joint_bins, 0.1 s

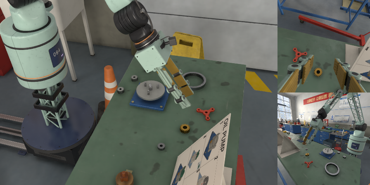R joints 28 40 102 -112 -14 -95, 908 -392 179, 57 -6 -82, 3 -99 10, 60. Torso joints 155. Camera 1037 -1242 952, -25 71 -66, 95 29 -5

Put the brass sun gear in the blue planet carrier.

131 135 124 137 116 111 88 128
